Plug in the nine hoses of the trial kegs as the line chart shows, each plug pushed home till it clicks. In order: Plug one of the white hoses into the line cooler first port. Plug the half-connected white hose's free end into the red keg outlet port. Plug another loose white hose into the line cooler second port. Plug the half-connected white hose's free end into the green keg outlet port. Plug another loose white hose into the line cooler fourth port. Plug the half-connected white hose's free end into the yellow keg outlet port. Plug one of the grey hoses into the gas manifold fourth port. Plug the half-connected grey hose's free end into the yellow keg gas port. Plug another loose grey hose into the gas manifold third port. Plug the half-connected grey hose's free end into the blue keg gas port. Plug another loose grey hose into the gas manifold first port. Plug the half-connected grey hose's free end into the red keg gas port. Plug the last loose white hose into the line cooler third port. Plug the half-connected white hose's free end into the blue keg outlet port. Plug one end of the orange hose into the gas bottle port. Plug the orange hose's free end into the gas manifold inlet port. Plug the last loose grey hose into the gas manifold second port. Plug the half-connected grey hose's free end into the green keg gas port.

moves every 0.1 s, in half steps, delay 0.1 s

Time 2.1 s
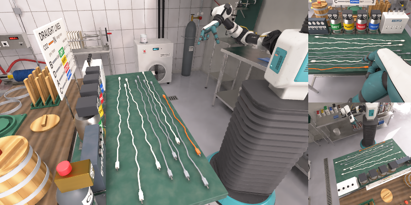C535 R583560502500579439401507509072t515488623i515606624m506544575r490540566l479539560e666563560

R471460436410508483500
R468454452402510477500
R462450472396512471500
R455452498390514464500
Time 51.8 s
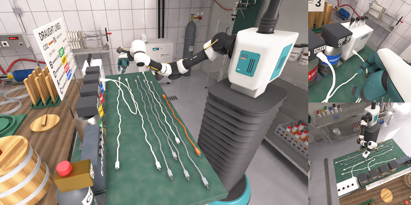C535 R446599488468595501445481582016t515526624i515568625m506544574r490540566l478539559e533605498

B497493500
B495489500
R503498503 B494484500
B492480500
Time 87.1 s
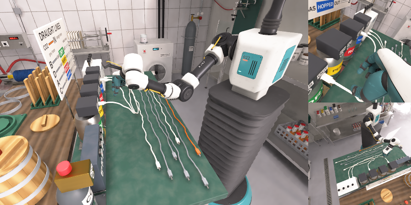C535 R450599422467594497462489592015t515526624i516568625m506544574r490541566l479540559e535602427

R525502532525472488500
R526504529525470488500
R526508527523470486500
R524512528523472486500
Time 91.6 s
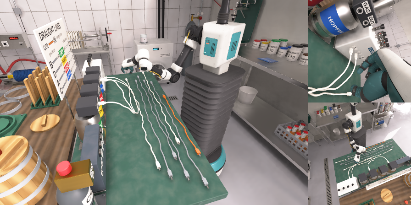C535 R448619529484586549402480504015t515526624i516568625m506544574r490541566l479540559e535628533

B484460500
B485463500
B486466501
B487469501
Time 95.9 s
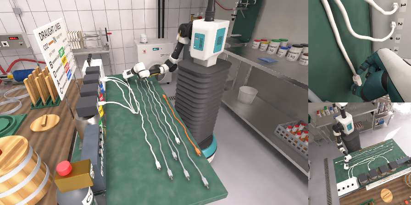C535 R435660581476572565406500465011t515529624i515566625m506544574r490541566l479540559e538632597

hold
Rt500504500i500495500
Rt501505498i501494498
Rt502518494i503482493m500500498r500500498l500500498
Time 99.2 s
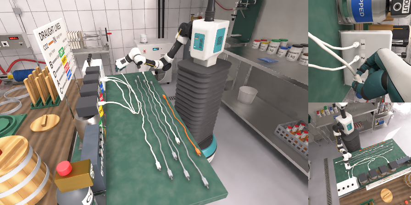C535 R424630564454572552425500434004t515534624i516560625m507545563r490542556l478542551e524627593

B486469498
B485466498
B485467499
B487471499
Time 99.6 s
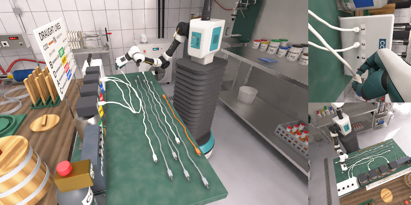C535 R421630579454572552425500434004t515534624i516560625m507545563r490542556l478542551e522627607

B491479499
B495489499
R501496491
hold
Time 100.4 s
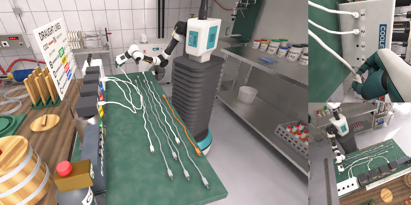C535 R419630588454572552425500434004t515534624i516560625m507545563r490542556l478542551e520627616

hold
hold
hold
R502496499
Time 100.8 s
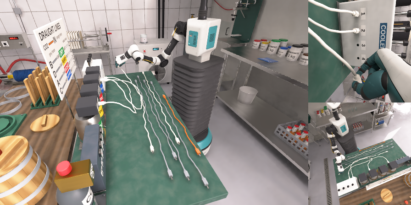C535 R419630588454572552425500434004t515534624i516560625m507545563r490542556l478542551e519627616

hold
hold
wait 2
R502496499500496500500
R501496497500488500500
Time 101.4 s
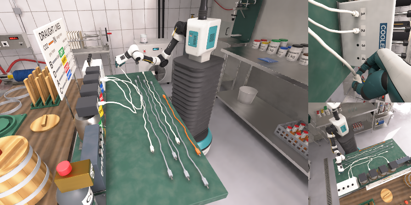C535 R419630588454572552425500434004t515534624i516560625m507545563r490542556l478542551e519627616

R499494498500478500500
R499492496500470500500
R499492496500466500500
R498492494500462500500
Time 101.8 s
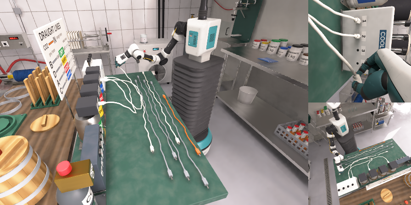C535 R418630588446572544437500422004t515534624i516560625m507545563r490542556l478542551e519625623

R498492494500460500500
R496490495498462501500
R497492497498462501500
R497492497500462500500
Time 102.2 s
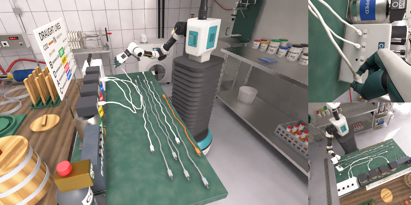C535 R416629586436572528460500408004t515534624i516560625m507545563r490542556l478542551e517618637

R496492495500460500500
R496492495500460500500
R494492496500462500500
R492494496499462498500
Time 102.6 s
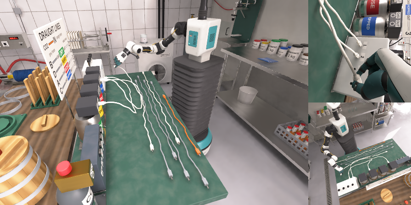C535 R415628585431572509487501401004t515534624i516560625m507545563r490542556l478542551e513607649

R492494496497462499500
R491498497498464501500
R488506495500470500500
R483514493500476500500
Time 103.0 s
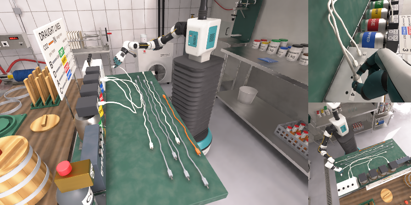C535 R413628583431572491513500401004t515534624i516560625m507545563r490542556l478542551e509598654

R478522490500482500500
R476528491500488500500
R480524492
R488516495
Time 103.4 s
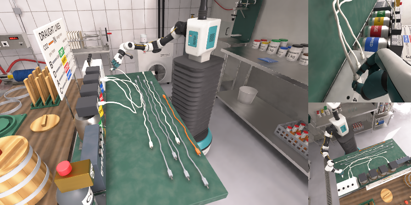C535 R408634581432572483524500403004t515534624i516560625m507545563r490542556l478542551e505602646

R497506497
hold
hold
hold
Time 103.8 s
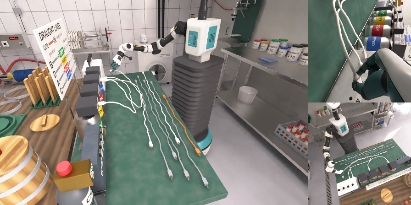C535 R407635581433572483524500403004t515534624i516560625m507545563r490542556l478542551e505604642

hold
hold
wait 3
R496502506500498500500
R487508511501498497500
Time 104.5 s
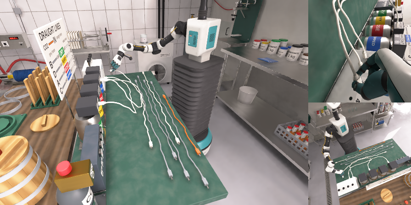C535 R407635581432572483524500403004t515534624i516560625m507545563r490542556l478542551e505604642

R476518516501498496500
R468522519501498496500
R468520517501498496500
R470512510501498497500
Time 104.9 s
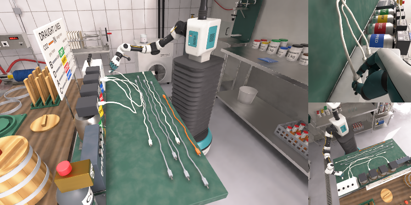C535 R402640584435574483526500403004t515534624i516560625m507545563r490542556l478542551e501604637

R473504502
R477500495
R483496493
R486494494500498500500
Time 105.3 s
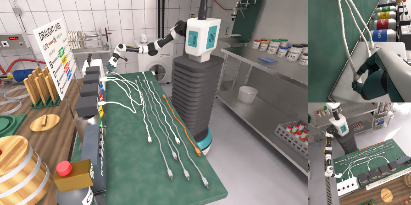C535 R395642585436574482527500404004t515534624i516560625m507545563r490542556l478542551e496603629

R487494498500496500500
R487494498500492500500
R484494497501492502500
R484494495501492502500
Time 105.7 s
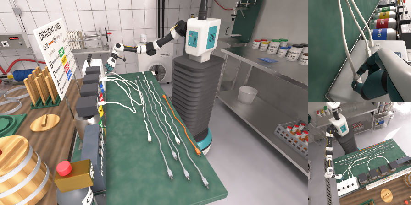C535 R392642584437575480530500405004t516534624i516560625m507545563r490542556l478542551e492600624

R482494495501492502500
R482494495501492502500
R486496496
R491496497501498502500
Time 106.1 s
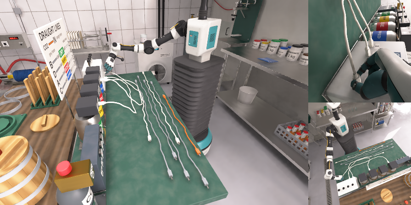C535 R390642584438575476536500407004t519534623i516560625m507545563r490542556l478542551e487595618

hold
hold
R499496498501512502500
R508498499501522502500t500525489i505474488r500501499
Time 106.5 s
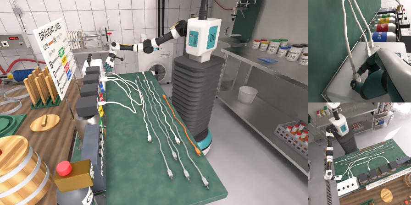C535 R390642584439575475537500407004t519534623i516560625m507545563r490542556l478542551e486594616

R510498499t500510497i502490497r500501500
R506496500498508501500t501499500i500501500r500499500
Rt502498500i500503500r500499500
Rt501496500i499505500
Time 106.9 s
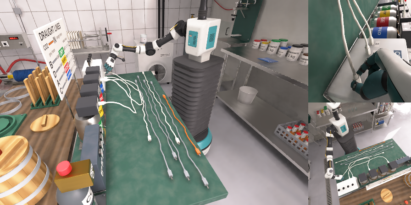C535 R391642583436574481528500404006t518533624i516561625m507545563r490542556l478542551e492600622

Rt499494500i499506500m500500503r500498502l500500502
Rt498495500m500499507r500499506l501498505
Rt497497500i500502500m500499504r500499505l500499503
Rm500499506l501498505
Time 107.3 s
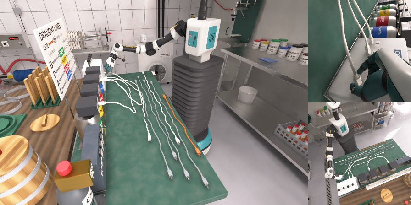C535 R391642584436574481527500404015t518527624i515568625m507545566r490540559l478541553e492600623

R508490499t498499501i500499500m500500505r500500502
R511482501m499500505r500500502
R523466505r500500502l500500502
R534456508r500500502
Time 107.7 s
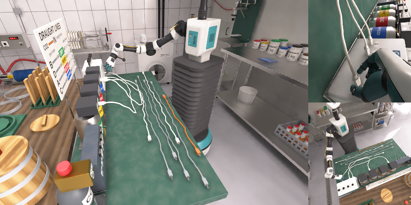C535 R392641584436574482527500404016t515525624i515568625m507544573r490540563l479539558e493601624

R552450511m500500501r500500502
R564450509499504496500r500500502
R571466498494510489500
R568484484489518485500
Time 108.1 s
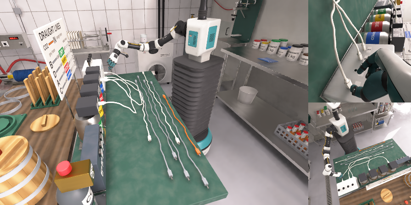C535 R401632586436575483526500403016t515525625i515568625m506543574r490540565l478539559e499600639

R565498475485524480500
R564502471484526478500
R564504469484526478500
R565504468484528478500
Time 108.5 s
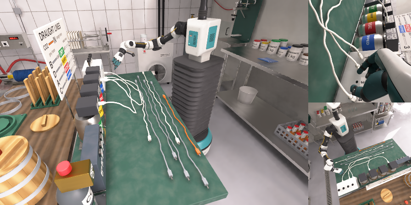C535 R415631582444581485510489401016t515525625i515568625m506543574r490540566l478539559e507598651

R566504470484528476500
R566504470484528476500
R564506471484526478500
R564506471484526478500
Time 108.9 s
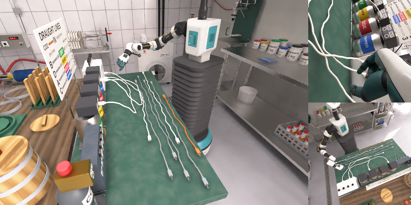C535 R428632576455588486487478403016t515525625i515568625m506543574r490540566l478539559e513597657

R562506471484528476500
R562506471486528475500
R560506472486526477500
R557506473487524479500
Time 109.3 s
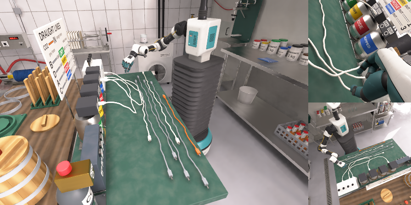C535 R442635571468593483465472411016t515525625i515568625m506543574r490540566l478539559e519602659

R544504480489520485500
R529502486493514490500
R514500491
hold
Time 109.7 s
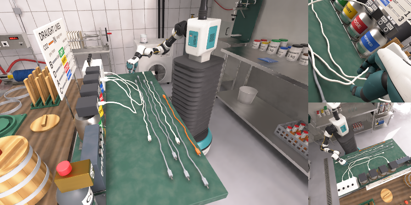C535 R451636567476595480449470420016t515525625i515568625m506543574r490540566l478539559e526610656

hold
hold
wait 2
R501498497
R501500496
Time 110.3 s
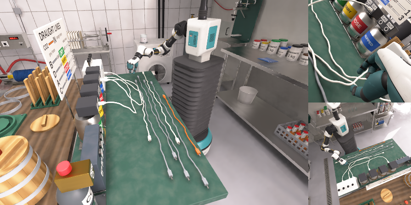C535 R452636566476595480448470420016t515525625i515568625m506543574r490540566l478539559e527611655

hold
hold
hold
B500501500
B502505500
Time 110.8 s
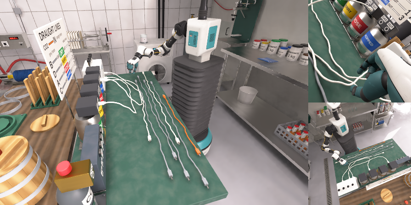C535 R452636566476595480448470420016t515525625i515568625m506543574r490540566l478539559e527612655

B505512500
B508519500
B510525500
B512531499
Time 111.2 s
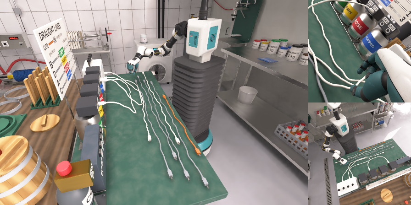C535 R453636562476595479448470420016t515525625i515568625m506543574r490540566l478539559e528612650

B515538499
B517543500
B519548500
R501498496 B521552499
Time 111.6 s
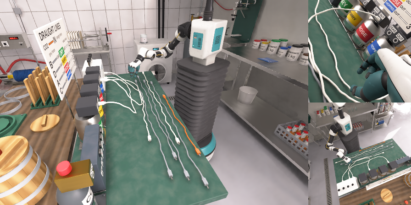C535 R457636546476595480448470420016t515525625i515568625m506543574r490540566l478539559e533612634

B523558499
B524561499
B526564500
B527566500
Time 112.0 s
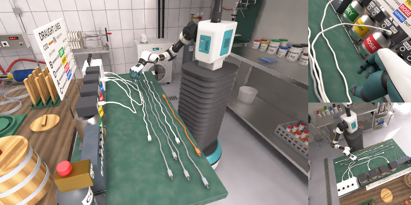C535 R464636522476595480448470420016t515525625i515568625m506543574r490540566l478539559e539612610

B527567499
B528569499
B528570499
B528571499
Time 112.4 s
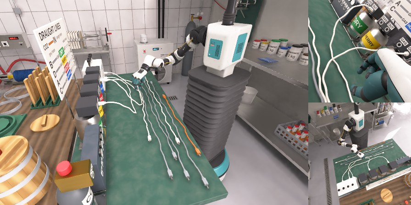C535 R471636492476595480448470420016t515525625i515568625m506543574r490540566l478539559e546611581

B527569499
B527567500
B526565500
B525562499
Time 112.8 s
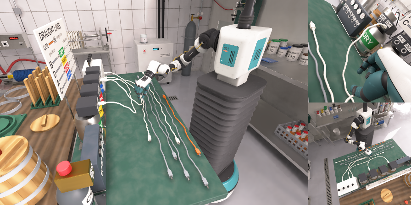C535 R479636462476595480448470420016t515525625i515568625m506543574r490540566l478539559e554611550

B523558499
B522555499
B520551499
B518545500
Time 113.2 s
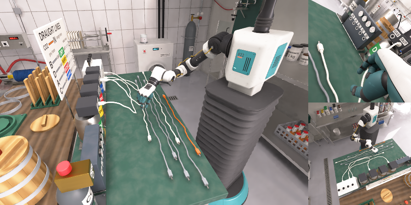C535 R485636436476595480447470420016t515525625i515568625m506543574r490540566l478539559e561611524

B516540500
B514535500
B511528499
B508521500
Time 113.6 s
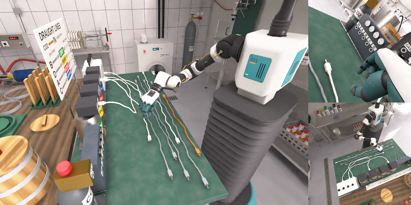C535 R489636418476595480447470420016t515525625i515568625m506543574r490540566l478539559e565611506

B506515500
B504509500
hold
hold
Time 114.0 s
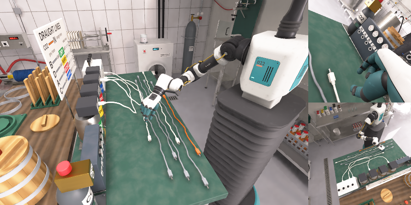C535 R491636411476595480447470420016t515525625i515568625m506543574r490540566l478539559e567611499

hold
hold
hold
hold
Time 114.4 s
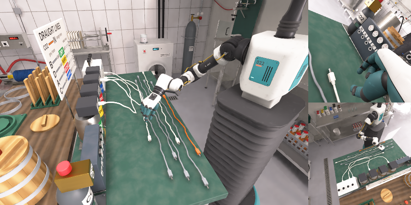C535 R491636411476595480447470420016t515525625i515568625m506543574r490540566l478539559e567611499

hold
hold
R501498497499504496500
R501500497496508493500
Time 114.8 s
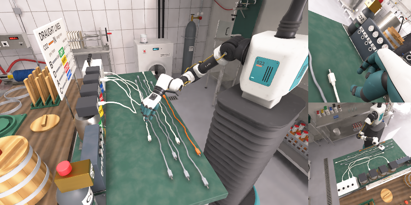C535 R491636411476595480447470420016t515525625i515568625m506543574r490540566l478539559e567611499

R499502498492514488500
R497504499489520485500
R497504499488524481500
R499504498486526477500
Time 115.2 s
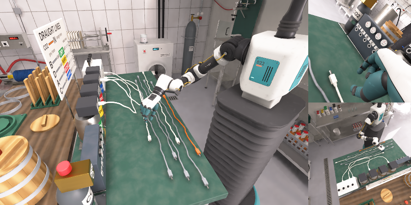C535 R491637411482596477438470427016t515525625i515568625m506543574r490540566l478539559e568613498

R497504499484528478500
R497506499484528478500
R497506499484526478500
R499504498487526479500
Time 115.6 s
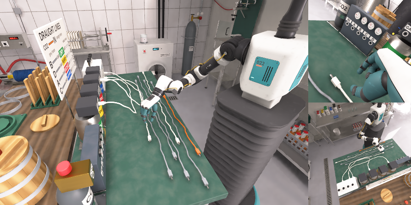C535 R491639411492595469421475444016t515525625i515568625m506543574r490540566l478539559e569615496

R500504500487526479500
R500506500484526478500
R498506501484526478500
R500506500487526479500
